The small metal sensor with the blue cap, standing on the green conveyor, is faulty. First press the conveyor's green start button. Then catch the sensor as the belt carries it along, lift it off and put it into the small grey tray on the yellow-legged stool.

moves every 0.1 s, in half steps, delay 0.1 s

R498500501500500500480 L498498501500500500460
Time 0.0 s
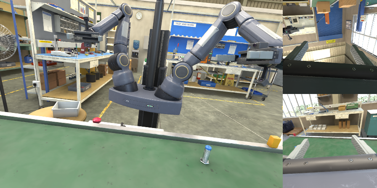C520 R442499406522507403403503478110e467451515 L572503365403507478521485403110e605456439

R500502496 L496502502499500498460
R499504485503500501500 L495506504498502496460
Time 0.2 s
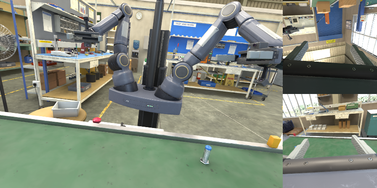C520 R442500405522507403403503478110e466451515 L572503365403507478521485403110e605456439

R501510464505498502500 L490514507494504492460
R503516441509496505500 L482526509490504487460
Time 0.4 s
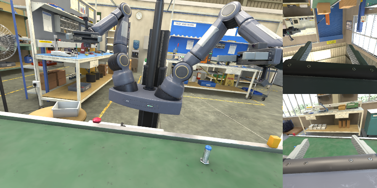C520 R442500403523509403403503478106e465451514 L572504365403509479520484403084e605456439

R507522421512494506500 L477534511488506484460
R513528410514494507500 L474538515486508480460
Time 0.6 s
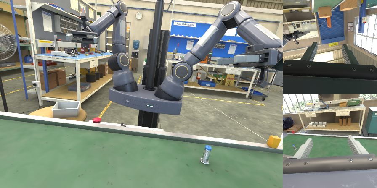C520 R443502395524513404403502476090e459450510 L570507366403513480517479404056e604456439

R522530406516494506500 L472542516484508476460
R530532404517494507500 L470544516484510476466
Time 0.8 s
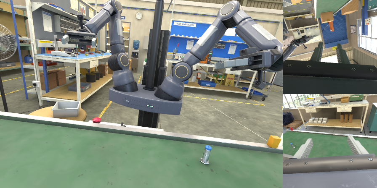C520 R444505388526517405403501474090e451449503 L568510367403518482513474404034e603456439

R537534409515494508500 L470542516484510476500
R547534413515494508500 L471540518484508476500
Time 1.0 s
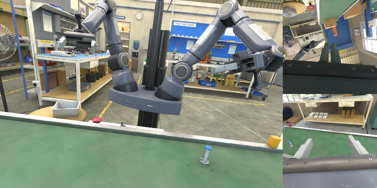C520 R448509374528525407404500471090e443449494 L563517369405527484506466406000e602455439

R556534422515494508500 L473540517485508478500
R565534427515494508500 L473540517485508478500
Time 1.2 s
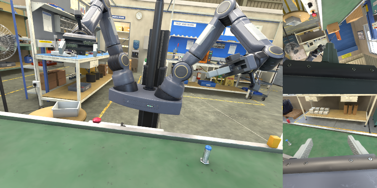C520 R453513365529532410405499469090e437450485 L560521371407534485500460408000e600454440

R574536432514494507500 L471540518484508476500
R579536443516494506500 L472540520484510476500
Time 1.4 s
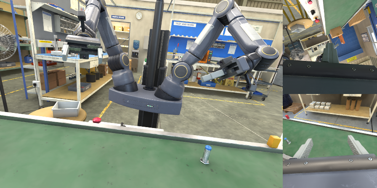C520 R461517357531537412406498466090e433452476 L557526373410541486494455411000e598453440

R585536451517494507500 L474540519484510476500
R592534456515494508500 L473540517483508477500
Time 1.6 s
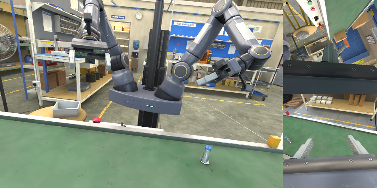C520 R467520352532542415406499465090e432454466 L555529374412546486488452413000e596452441

R596534465515494508500 L473540517483508477500
R594534473515494508500 L475540516485508478500
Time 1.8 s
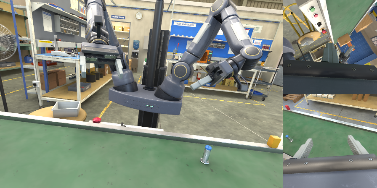C520 R480525346532549419408498462090e437454457 L551535376417554486479447418000e594451442

R595534477514494507500 L474540515485508478500
R598536482516494506500 L474540515485508478500
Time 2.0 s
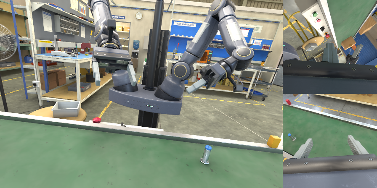C520 R491530343533555423409497459090e444454450 L548540378422560485472444422000e593450443

R599536489517494507500 L474540515484508476500
R602536491515494508500 L474542515484510476500
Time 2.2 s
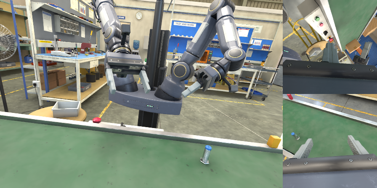C520 R501534341533561428410498457090e450455444 L545544379426566484465442426000e592450443

R601536494514494507500e565520451 L475544512484508476500
R599536499514494507500e562524453 L478544510484508476500
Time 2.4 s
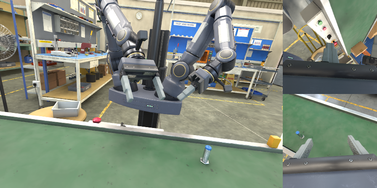C520 R510537340533565431411497455090e457457438 L543548380430570483459442430000e592450443

R598538502516494506500e558530455 L477544508484508476500
R595540504514494507500 L479544508485508478500
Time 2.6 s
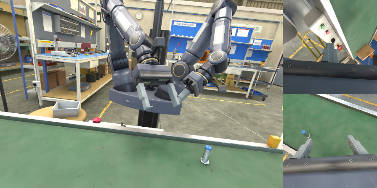C520 R523542339532570437412498453090e464460433 L540554381438576480450442436000e594451442

R596544507515492508500 L480544505483508479500
R594548506517494507500 L483544501483508477500
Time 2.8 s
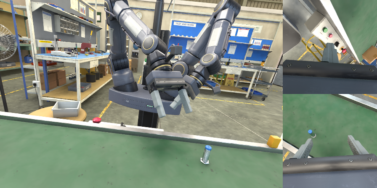C520 R531546339532574440413498451090e470464428 L538558381442579478445443440000e597452439

R582552505514494507500 L485542501485508478500
R568554503512494506500 L486538498487508482500
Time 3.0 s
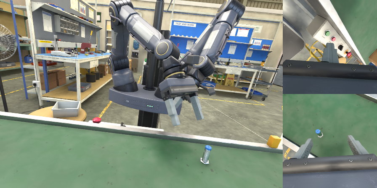C520 R544552340531579448414499449090e476469423 L536564381449582474437444446000e599454434

R545544501508496503500 L490528498489506485500
R521530499505498502500 L495516498493504490500
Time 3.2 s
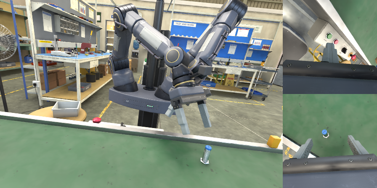C520 R550557340530582451415499447090e482474419 L535568381453584472433445450000e598455428

R506514499503498501500 L498506501
R501506502 L499502503499500498500
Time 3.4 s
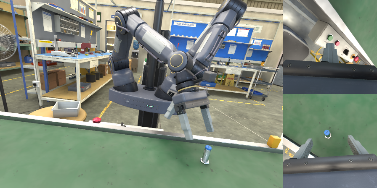C520 R553561340530583453416500446090e484478417 L535570380456585471430447453000e595455425

hold
hold
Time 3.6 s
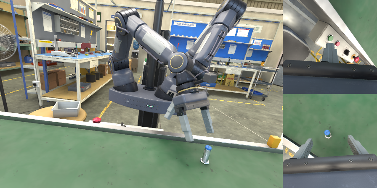C520 R553562340530583453416500446090e484479416 L535570380456585470430447453000e594455425

hold
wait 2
R497496504 L497498504
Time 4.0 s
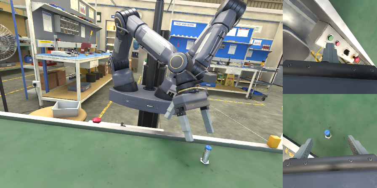C520 R553562340530583453416500446090e484479416 L535570381456585470430447453000e594455425

hold
hold
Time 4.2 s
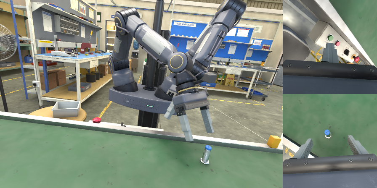C520 R553562340530583453416500446090e484478416 L535570381456585470430447453000e594455425

hold
R499502503 L485508496
R501508502 L470518488500502500500
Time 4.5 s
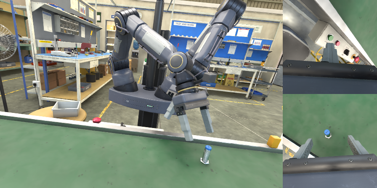C520 R552562340530583453416500446090e484478416 L534570381456585470430447453000e594455425

R504518494 L457530480
R507528488 L454538478
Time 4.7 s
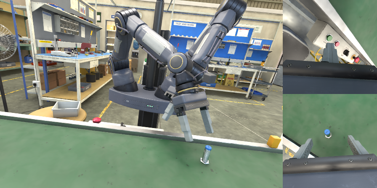C520 R553563340530583453416500446090e484479416 L531572379456585471429447453000e592456420

R512540483 L463540482
R514546482500500500460 L478534491
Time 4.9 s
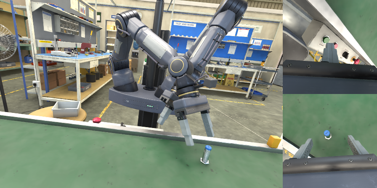C520 R554566338530583454416500446090e486481414 L526577377456585471429447453000e587459411

R512546483500500500460 L490528498e482520462
R506540488500500500460 L496522502e489516472
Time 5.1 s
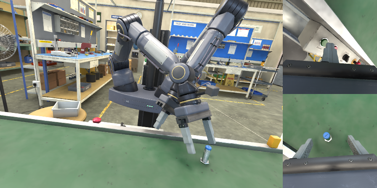C520 R555571336530584454416500446090e488486412 L524581375456585471429447453000e584462406

R491524495500502500460 L496520502
R474514501499506498460 L499520503
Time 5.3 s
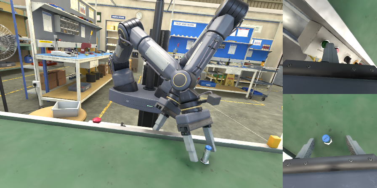C520 R556576334530584454416500446073e489489410 L523583375456585471429447453000e583463403

R442506503499514498460e488474512 L499520503
R410500505500520500460e478460519 L499522503
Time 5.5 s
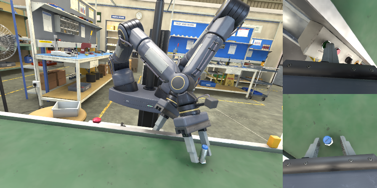C520 R555577334529584454415500447051e489489410 L523584375456585471429447453000e583465401

R394496506500522500461e473456522 L499510503
R390500506500524500500e472460520 L499496503
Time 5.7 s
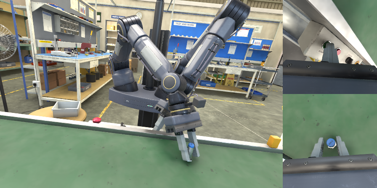C520 R547578335527583452412500452031e487485412 L523585375455584470430446454000e583466400

R388498507501524502500e472464520 L502470504
R389496508501524502500 L504446505502500499540
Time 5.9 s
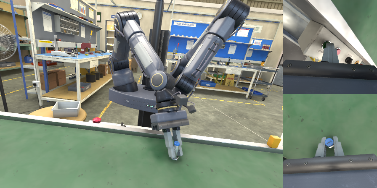C520 R533578335522583449408501462017e483480414 L523584375455584470430446454000e583465401

R389494508500524500500 L511432510499500498540
R392490509500522500500 L517434516499500498540
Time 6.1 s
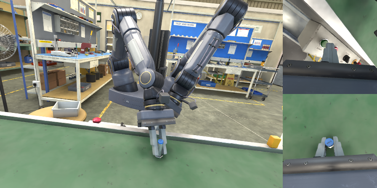C520 R523578335518583448405500468016e480476417 L524581375456585471429447453000e584460408

R397480511500514500500 L522446518500500500540
R400468514 L526456518500500500540
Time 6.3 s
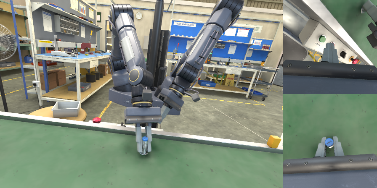C520 R509577336512583446402500478016e477473419 L526572377456585471429447453000e586455417

R420448527 L525468519500502500538
R438434543 L522478518
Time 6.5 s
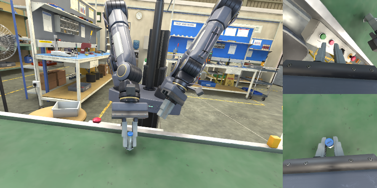C520 R498574338511583446402500481016e469470421 L529567379456585471429447453026e589453425

R457432554e455450563 L521486517
R471444556 L515492513
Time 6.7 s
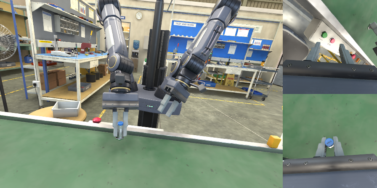C520 R492569341511583446402500481016e461465427 L531565380456585471429447454048e591452431

R484462541 L510496506
R492478526
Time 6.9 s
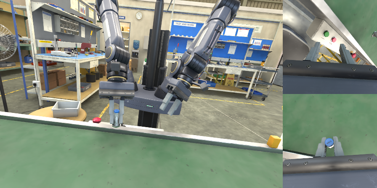C520 R488562347511583446402500481016e458460434 L533564382456585471429447454050e592452433

R497490512 L501500502
hold
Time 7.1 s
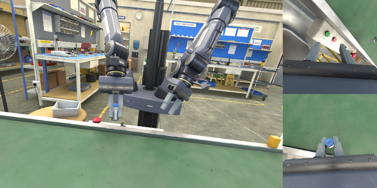C520 R486558351511583446402500481016e456458437 L534564382456585471429447454050e592452434

hold
hold
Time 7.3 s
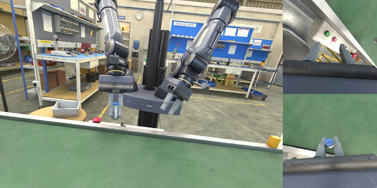C520 R486558351511583446402500481016e456458438 L534564382456585471429447454050e592452434

hold
hold
R501500502
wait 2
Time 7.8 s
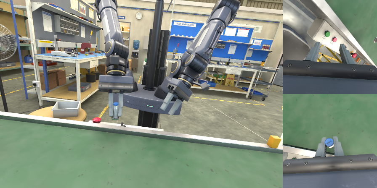C520 R487558351511583446402500481016e456458437 L534564382456585471429447454050e592452434

hold
R492498506
R480498514
